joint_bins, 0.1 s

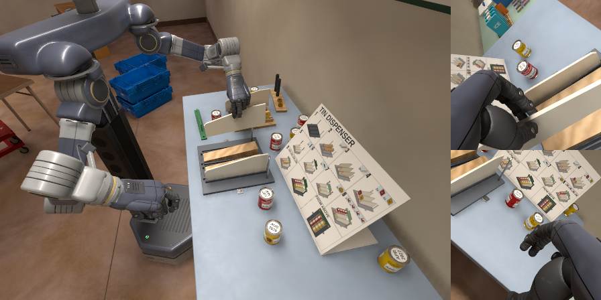R joints 92 49 -40 103 77 -111 -40, 336 -440 245, -1 0 -100, 86 51 -1, 59, tips 15 10 124, 24 83 125, 7 83 125, -10 40 66, -21 39 59. L joints 29 66 -68 97 71 -76 -12, 475 9 230, 6 2 -100, -34 94 0, 2, tips 15 -35 124, 24 -52 125, 6 -52 125, -10 -42 56, -22 -42 51. Torso joints 670. Base. Camera 579 -688 720, -16 70 -69, 98 17 -5

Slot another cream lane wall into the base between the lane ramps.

128 127 128 128 128 128 128 156 128 128 128 128 128 128 128 128 128 128 128 128 128 128 128 120 122 121 127 114 134 134 0 128 128 128 128 128 128 128 128 128 128 128 128 128 128 128 129 128 128 128
